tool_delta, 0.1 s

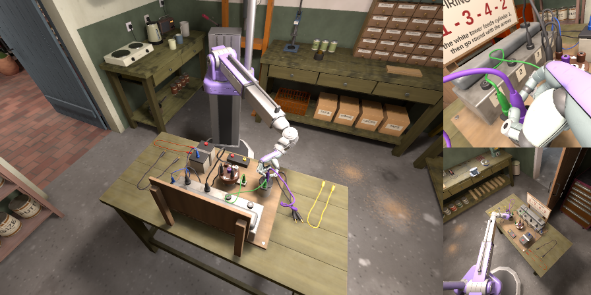R 190 777 544, -3 61 -79, -100 1 5, 0, tips 20 35 103, 19 59 103, 7 32 70, -8 29 64, -17 31 57. Base. Camera 1762, -2 72 69, 100 2 0

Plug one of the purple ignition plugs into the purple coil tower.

R494500505500500500500t499515491i503485490m500500500r500500499l501500501 B500500500
